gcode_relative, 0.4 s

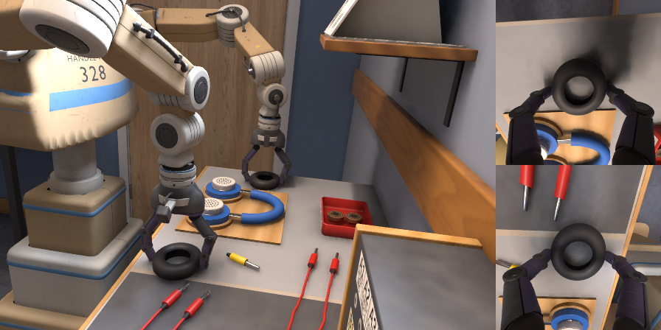R 354 -253 14, 0 0 -100, -100 0 0, 79, tips 0 -49 146, 0 47 147. L 459 180 14, 0 0 -100, 100 0 0, 79, tips 0 49 146, 0 -47 147. Base. Camera 554 -838 419, -13 93 -34, 98 16 6

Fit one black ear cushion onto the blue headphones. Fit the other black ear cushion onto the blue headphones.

T1 G91 G1 X1.9 Y33.6 Z58.0 A0.0 B0.0 C0.0 S68.7
T1 M100 (thumb) 0.0 -18.9 3.2
T1 M100 (index) 0.0 26.9 7.0
T2 G91 G1 X-22.5 Y-26.8 Z58.2 A0.0 B0.0 C0.0 S69.2
T2 M100 (thumb) 0.0 17.9 3.0
T2 M100 (index) 0.0 -26.1 6.0
